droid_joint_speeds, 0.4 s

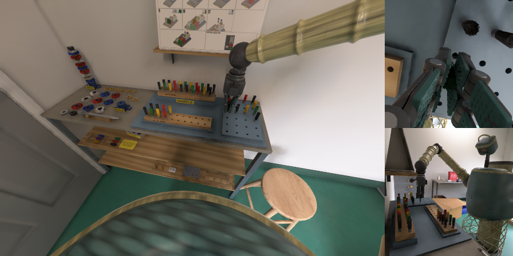R joints 136 22 49 109 -52 -62 59, 662 -24 94, 0 0 -100, 5 -100 0, 8. Torso joints 418. Base. Camera 127 19 486, 66 17 -73, 25 -97 0

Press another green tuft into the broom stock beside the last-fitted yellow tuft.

[0.00, -0.30, 0.19, -0.11, 0.15, -0.02, 0.20, 1.00, 0.004, 0.000, 0.000, 0.000]
